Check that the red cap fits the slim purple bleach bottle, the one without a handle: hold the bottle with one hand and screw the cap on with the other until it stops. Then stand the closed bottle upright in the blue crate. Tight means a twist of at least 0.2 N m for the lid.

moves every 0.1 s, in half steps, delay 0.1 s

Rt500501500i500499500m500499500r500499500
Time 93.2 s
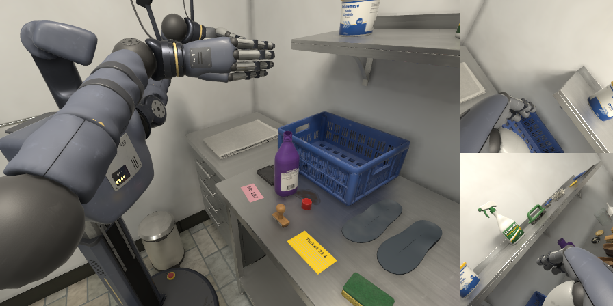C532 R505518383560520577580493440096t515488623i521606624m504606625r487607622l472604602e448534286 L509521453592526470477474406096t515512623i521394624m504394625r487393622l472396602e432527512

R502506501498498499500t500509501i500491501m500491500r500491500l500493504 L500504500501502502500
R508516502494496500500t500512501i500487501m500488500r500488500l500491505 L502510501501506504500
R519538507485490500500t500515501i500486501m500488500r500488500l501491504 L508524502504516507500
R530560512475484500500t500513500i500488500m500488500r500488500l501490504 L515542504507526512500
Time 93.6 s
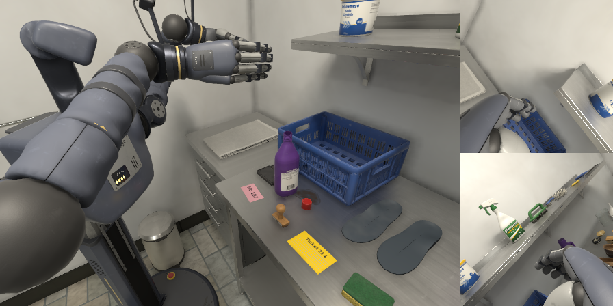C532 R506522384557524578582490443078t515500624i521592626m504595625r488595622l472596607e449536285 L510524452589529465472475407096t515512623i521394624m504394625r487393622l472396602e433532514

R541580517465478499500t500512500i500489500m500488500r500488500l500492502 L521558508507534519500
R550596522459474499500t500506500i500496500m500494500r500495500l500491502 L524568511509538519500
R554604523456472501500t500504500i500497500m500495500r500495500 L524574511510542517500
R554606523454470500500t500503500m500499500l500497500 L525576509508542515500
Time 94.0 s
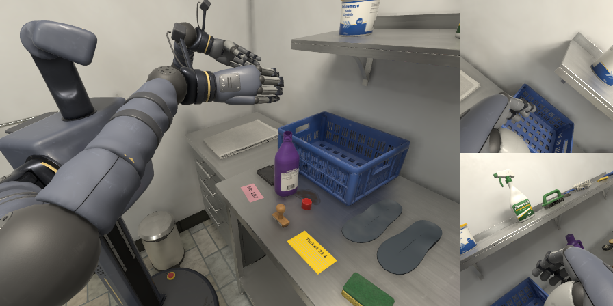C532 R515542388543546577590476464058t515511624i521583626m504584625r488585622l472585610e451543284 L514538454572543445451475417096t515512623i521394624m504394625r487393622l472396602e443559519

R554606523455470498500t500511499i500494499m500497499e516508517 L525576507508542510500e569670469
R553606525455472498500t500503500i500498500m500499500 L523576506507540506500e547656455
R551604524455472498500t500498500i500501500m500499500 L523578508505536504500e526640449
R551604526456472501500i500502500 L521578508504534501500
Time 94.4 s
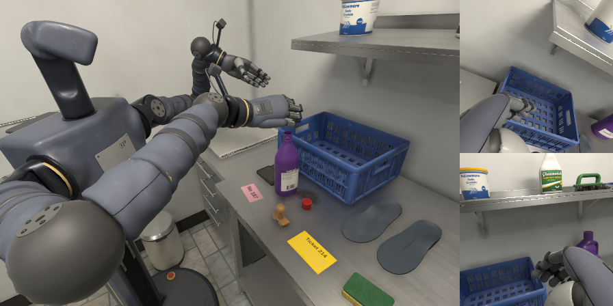C532 R526566394528570565594467495050t515516624i521580625m504582625r488582622l472584609e456544290 L518555455550549429430475433096t515512623i521394624m504394625r487393622l472396602e455593511

R551604526456472501500m500499500 L521578508504532499500
R551606526455472498500 L521578508504530495500
R551606526455472498500t500499500 L521578506504526493500
R549606526455472498500 L522578504503524490500
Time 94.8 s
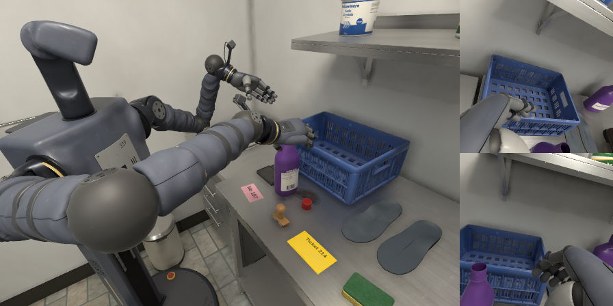C532 R536587398518586547593469522053t515513624i521581625m504581625r488582622l472584609e461544300 L522570456536549421417478449096t515512623i521394624m504394625r487393622l472396602e452610503

R549606526455472498500 L520576503503520488500
R547610527455472498500e540576583 L518576501504516486500
R543612526461474498500e534616572 L519576499506514487500
R540614521469480498500e523630566 L521576493506512487500
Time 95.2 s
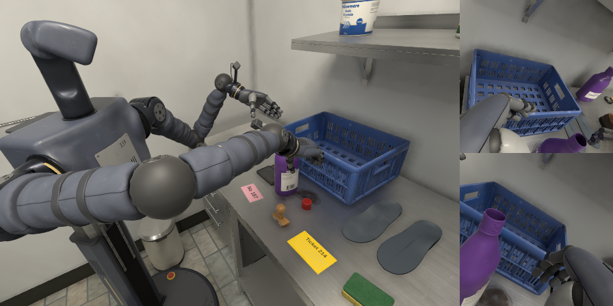C532 R546611403512597520585480549054t515513624i521581625m504581625r488582622l472584609e468552318 L526586457529549417409487461096t515512623i521394624m504394625r487393622l472396602e444625494

R535610516480488499500e507624564 L520570489506508485500e468544458
R526602511488494499500e497600557 L518562486506504487500e470536459
R517580507 L512544487505502489500
R510552503 L506530487504502493500
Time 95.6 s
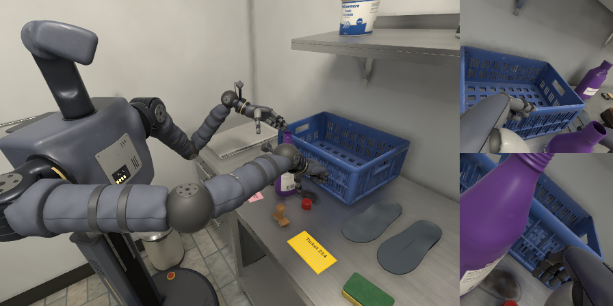C532 R552634406510599508580487558054t515512624i521581625m504581625r488582622l472584609e471577332 L530601455529550418406497466096t515512623i521394624m504394625r487393622l472396602e437634486

R506526500 L503514490
R502510499
R500502500 L501500498
hold
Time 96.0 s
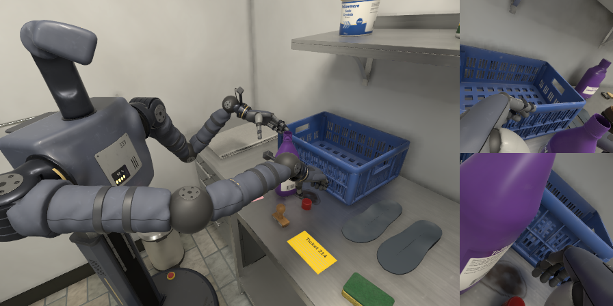C532 R553639407511599508580486558054t515512624i521581625m504581625r488582622l472584609e470582336 L531604453529550419406500466096t515512623i521394624m504394625r487393622l472396602e435636483

hold
L502504492
Rt500501500i500499500m500499500r500499500 L503512480500498500500
R500504500t500503500i500498500r500497500l500497500 L509524461
R499514498t501511499i500495500m500497500 L516536440501496498500
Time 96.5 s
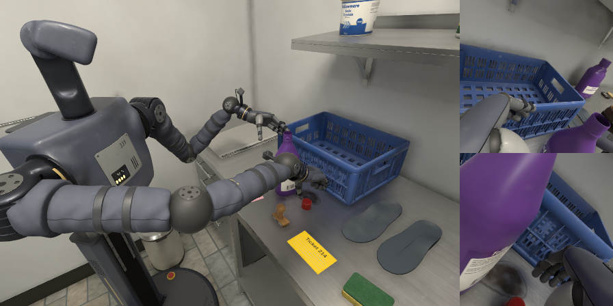C532 R553639407511599508580486558053t515513624i521581625m504581625r488582622l472584609e470582336 L531605451530550419406500466096t515512623i521394624m504394625r487393622l472396602e435637482

R497530497t500504500i500498500m500499500 L521542429501496498500e501526451
R497544495t500510499i500494500m500496500r500496500l500497500 L524544426500496500500t500499500i500501500m500501500r500501500l500501500e505526443
R497548497t500499500i500499500m500499500l500497500 L525540432t500491501i500509501m500509500r500509500l500507504e507522450
R498546499t500506500i500496500m500498500 L520536441t500493502i500504501m500504500r500508500l500505503
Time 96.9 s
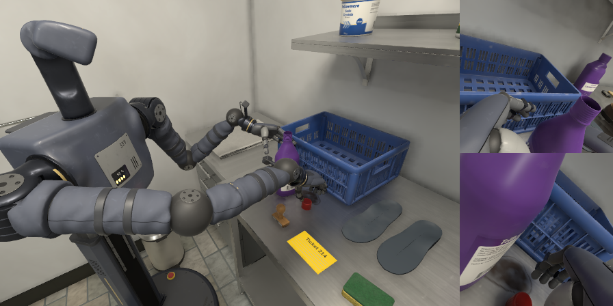C532 R553646406511599508580486558040t515522624i521575625m504578625r488578622l472579609e469586337 L537615435532550420407500463096t515511623i521396625m504395625r487394622l472397603e436642471

R500536500t500496501i500501500m500498500 L513526458t500484503i500508502m500506500r500508500l500505503
R499522502 L509516473t500497500i500504500m500504500l500501500
R498510501i500501500 L506508487t500491501i500506501m500503500r500504500l500503501
R498504499t500501500r500499500 Lt500480501i499511501m500505500
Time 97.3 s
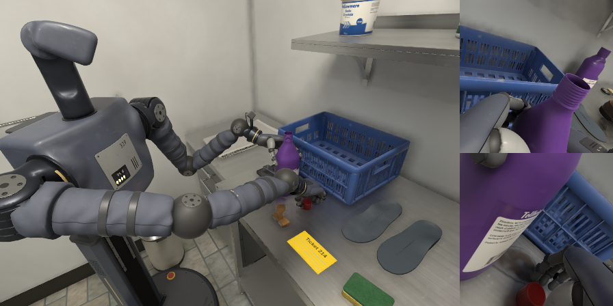C532 R553653406511599508580486558041t515519625i521576625m504576625r488576622l472578609e468590339 L540619428532550420407501463085t516502625i521403626m504402625r488403622l472403606e437644466

Rt500505500i500496500m500495500r500495500l500495500 L501504496t500470500i499514501m500506500r500504501
Rr500495500 Lt499473500i499514502r500505501
R502500501t500505500i500496500m500495500r500495500l500495500 Lt499473498i499515501m500509500l500499500
Rt500505500i500496500m500495500r500495500l500495500 Li499516501
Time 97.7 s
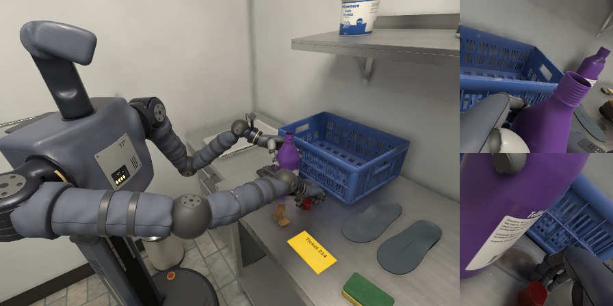C532 R552653406511599508580486558034t515523625i521573625m504572625r488572622l472574609e468590339 L540619427532550420407501463079t517497626i521404626m504403625r487404622l473408608e437644466

Rt499500500i500496500m499500500r500495500l500495500 Lt498474499
Ri500496500r500495500l500495500 Lt498474499i499514501
Rt500508498i500498499m500498499
Rt502520495i500494499m501494499
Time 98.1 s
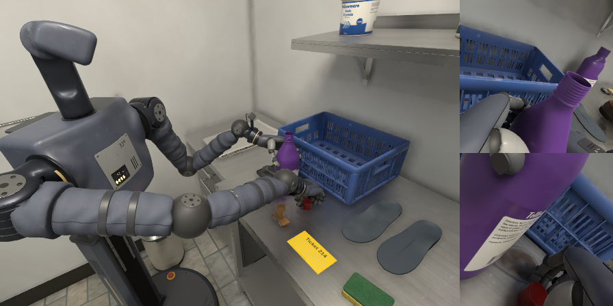C532 R552653406511599508580486558032t515523625i521569625m503571625r488565622l472568609e468590339 L540619427532550420407501463078t516498625i521406626m504404625r487405622l473407608e437644466

Rt503523494i500492498m501493499
Rt502520494i499490498m500493498
R501496498i499488497m500491497l500499500
R501488498t501519494m500490497 L501502498
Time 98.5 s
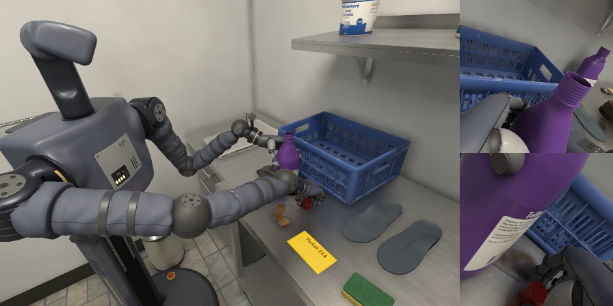C532 R552653406511599508580486558028t516528624i521570625m504571626r488564622l472567609e468590339 L540619427532550420407500463078t516498625i521406626m504404625r487405622l473407608e437644466

R497468497t501520494i500487497 L496496499
R493442494 L490486499500504500500
R485416486t501521493 L474472497498510499500
R471398478500498500500t502522493 L455458492499516498500
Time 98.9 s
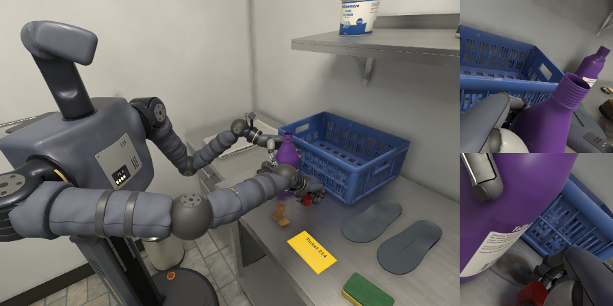C532 R552646405511599508580486558028t516527624i521569625m503571626r488564622l472566609e469585335 L539619427531551420407500464078t513497625i521406626m504404625r487404622l473407608e437644467

R453390467t502524492i499486496m501490497 L434452482501522498500e493492525
R441392457t502526491i499485496 L419454470500528500500t505474499r501505500e490492522
R433398451499498502500m501489496 L416462452500530500500e489494518
R428406445 L421474439501532498500e491498510
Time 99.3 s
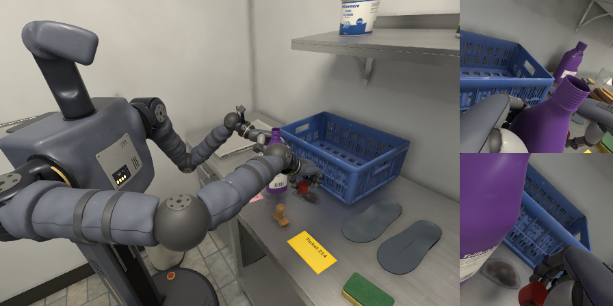C532 R542621397512599508580486559027t516528624i521569625m504571626r488564622l472566609e469568312 L524610422516550415402500481078t512497625i520406626m503403625r487404622l473407608e434642473

R423414442501498502500 L426486428500532500500e498502501
R418420436502496501500 L432490422500532500500e504502495
R413426433 L436494416500532500500e510504486
R411428432499498502500 L441496413500532500500e518504480
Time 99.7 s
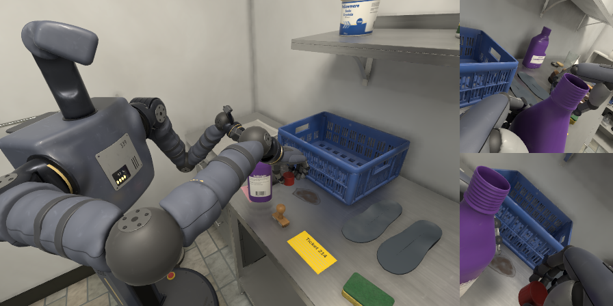C532 R528605386512599509579485560027t516527624i521569625m504570625r488564622l472566609e463559297 L510608408499550413400500501078t513497625i520406626m503404625r487404622l473407608e433642472

R411434432 L445500411500532500500t505473499r501505500e521506475
R409436432499498502500 L452502408500530500500e527508468
R407440431 L455506407500524500500e524510457
R405442429499498502500 L458506404501518498500e518512449
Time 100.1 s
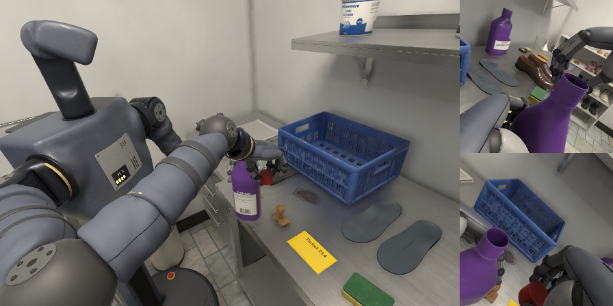C532 R510591372512599509578485560027t516527624i521569625m504570625r488564622l472566609e450551280 L498609388479550416403500525078t514497625i520406626m503404625r487404621l473407608e437643467

R411448432499496502500 L458508402501512498500e510512439
R417456438 L460508402500506500500e506512439
R436466454 L465508408e512504458
R456476470 L471508415e525496476
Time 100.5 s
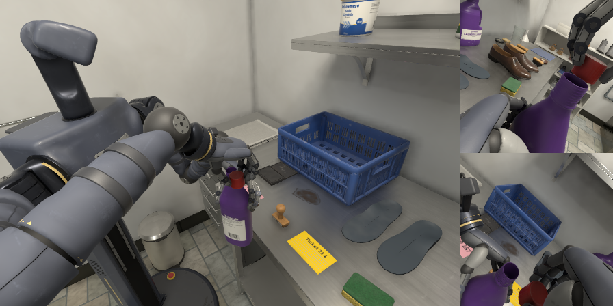C532 R491580357512599509577485562027t516527624i521569625m504570625r488564622l472566609e433548265 L489611367471550418406500534078t515497625i520406626m503404625r487404621l473407608e440646454

R479488486 L481508433500500500500e526496482
R493496496 L487506455e520496487
L494500476e519494499
L498498493e518494511
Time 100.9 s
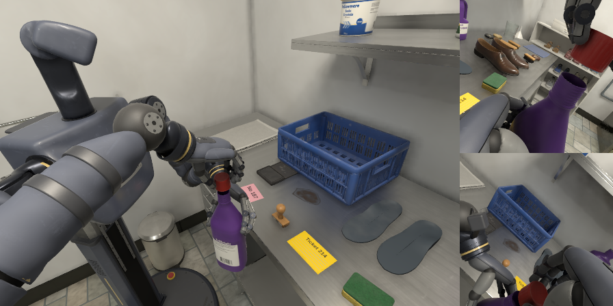C532 R485577352511599509577486562027t516527624i521569625m504570625r488564622l472566609e426547262 L484614351470550419406500534078t515497625i520406626m503404625r487405621l473407608e444645450

Le513494512
hold
L499496502
hold
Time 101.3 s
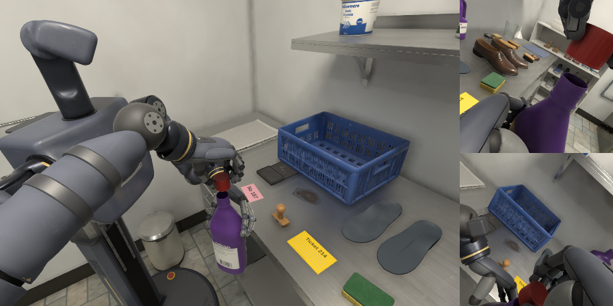C532 R485577352511599509577486562027t516527624i521569625m504570625r488564622l472566609e426547262 L484614350470550419406500534078t515497625i520406626m503404625r487405621l473407608e447644452

hold
R495506496504500495500t503533487i499481494m501487496
R489516489509500488500t504535485i499480493m501486495
R484522483515500483500t504536485i499479493m501485495r500499500l500499500
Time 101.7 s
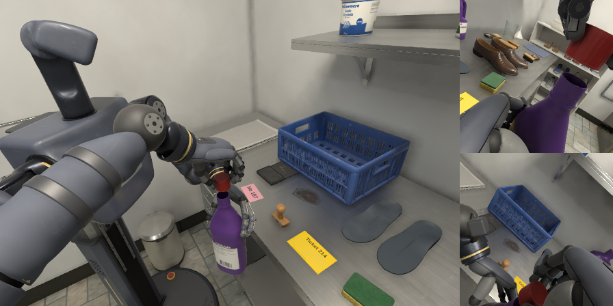C532 R485578352513599511577483562027t516528624i521569625m504571626r488564622l472566609e423550259 L484614350470550418406500534078t515497625i520406626m503404625r487405621l473407608e447644451

R483518485516500479500
R488514492513500483500
R496510501t502528490i499483495m500487496
R504506507t502525491i499485496m500488496
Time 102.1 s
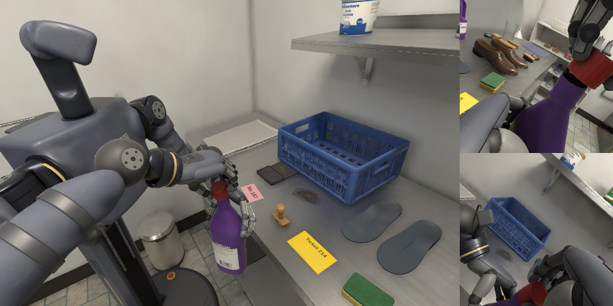C532 R483581349525595521574467559027t516528624i522569625m504570626r488564622l472565609e415556255 L484614350470550419406500534078t515497625i520406626m503404625r487405621l473407608e447644451

R509502511
R510502509496500507500
R509502506488500513500
R507500506485500519500
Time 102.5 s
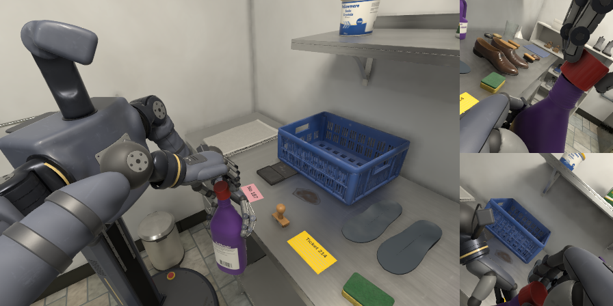C532 R485582351522596519575471560027t517528624i522569625m503570626r488563622l472565609e420555257 L484614350470550419406500534078t515497625i520406626m503404625r487405621l473407608e447644451

R506502508482500522500 L499496502501500498500t502473499r501505500
R502506507487500517500
R498510501494500507500
R495510496
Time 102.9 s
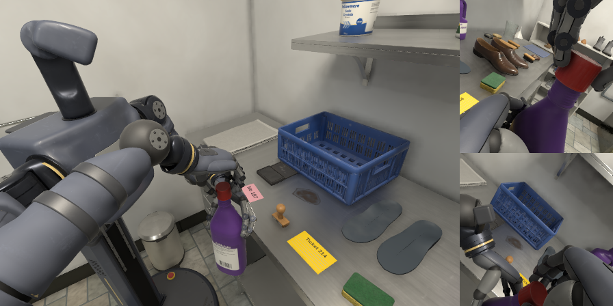C532 R485583352509599508577488562027t517528624i522569625m503570625r488563622l472565609e427551261 L485614350470550419406500534078t514497625i520406626m503404625r487405621l473407608e447644451

hold
hold
Rt500525492
L499496504
